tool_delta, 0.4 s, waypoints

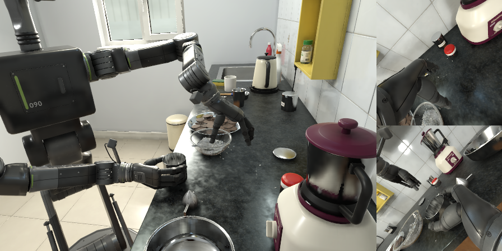R -70 440 659, 80 9 60, 60 -1 -80, 74, tips 15 2 124, 21 91 125, 4 92 125, -12 92 121, -27 89 109. L 107 364 654, 0 100 1, -98 0 18, 95, tips 15 8 124, 21 -102 125, 4 -102 126, -13 -103 122, -28 -100 104. Camera 1410, -3 42 91, 100 6 0

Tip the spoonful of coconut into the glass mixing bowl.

R500500500500500500522t500487499i500511500m500513500r500512500l500513494 L500500500500500500499t500499500i500500500m500500500r500500500l500499499
